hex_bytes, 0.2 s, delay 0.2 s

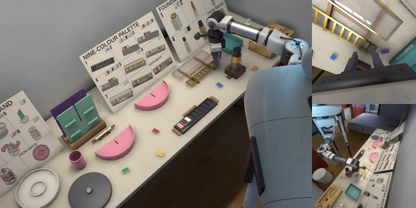R 171 1074 1186, 1 100 -1, 3 1 100, 39. Base. Camera 1909, -8 75 65, 99 11 0

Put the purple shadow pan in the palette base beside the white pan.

7AD8EB8707F4808841A59800800800
